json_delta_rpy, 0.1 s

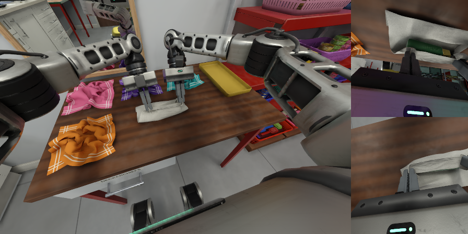R 452 -152 779, -54 4 -84, -2 100 6, 3. L 447 -18 780, -55 -6 -84, 2 -100 6, 2. Base. Head -17 50. Camera 113 -23 1100, 61 -19 -77, -30 -96 0

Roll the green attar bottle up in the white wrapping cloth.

{"right": {"position": {"x": 0.4, "y": -0.1, "z": 0.0}, "grip": 0.00}, "left": {"grip": 0.00}}
